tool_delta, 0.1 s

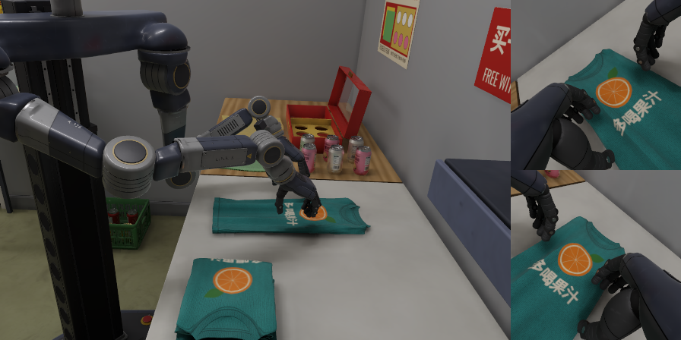R 119 546 935, -10 98 19, 95 3 30, 55, tips 15 12 124, 21 82 125, 4 82 125, -12 82 122, -28 85 109. L 114 547 1081, -8 98 -20, -97 -4 23, 55, tips 15 -12 124, 21 -82 126, 4 -82 126, -13 -82 121, -27 -84 109. Base. Camera 1420, 2 42 91, 100 -4 0

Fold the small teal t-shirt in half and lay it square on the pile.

R498500518500500501501t500499500i500500500m500500500r500500500l500500500 L499499517500499500501t500500500i499499500m500500500l500500500 B500500500
